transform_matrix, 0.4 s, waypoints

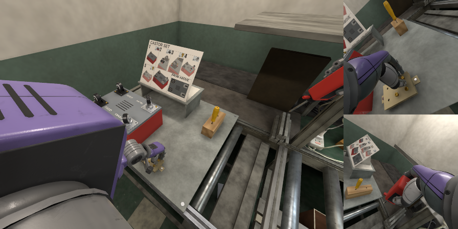R 614 -122 467, 27 22 -94, 72 60 35, 35, tips 18 19 125, 24 70 125, 7 69 125, -10 44 56. L 294 291 41, 0 0 -100, -100 2 0, 18, tips 15 -30 125, 21 -63 125, 4 -63 125, -12 -64 122. Base. Head 37 44. Camera 83 50 649, 58 44 -69, 60 -80 0
right matrix: -0.640 0.720 0.268 0.614 0.768 0.601 0.222 -0.122 -0.001 0.348 -0.938 0.467; gripper: 0.035; thumb: 0.018 0.019 0.125; index: 0.024 0.070 0.125; middle: 0.007 0.069 0.125; ring: -0.010 0.044 0.056
left matrix: -0.019 -1.000 -0.002 0.294 -1.000 0.019 -0.002 0.291 0.002 0.002 -1.000 0.041; gripper: 0.018; thumb: 0.015 -0.030 0.125; index: 0.021 -0.063 0.125; middle: 0.004 -0.063 0.125; ring: -0.012 -0.064 0.122
base: 0.000 0.000 0.000
head: 0.648 0.760

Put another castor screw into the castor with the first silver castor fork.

right matrix: -0.640 0.720 0.268 0.614 0.768 0.600 0.223 -0.122 -0.001 0.349 -0.937 0.468; gripper: 0.021; thumb: 0.020 0.060 0.110; index: 0.022 0.051 0.119; middle: 0.005 0.049 0.117
left matrix: -0.018 -1.000 -0.001 0.294 -1.000 0.018 -0.002 0.290 0.002 0.001 -1.000 0.028; index: 0.021 -0.062 0.126
